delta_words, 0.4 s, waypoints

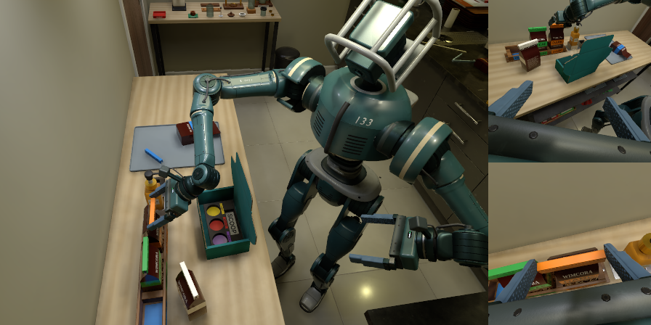R -234 788 557, -77 63 -10, -15 -1 99, 103. L 307 646 395, -77 51 39, 45 0 89, 110. Base. Camera 997, 3 72 70, 100 -5 0

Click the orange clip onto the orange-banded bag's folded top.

R left 18 down 25 near 1 cw 2 close 10 L right 0 B500500500
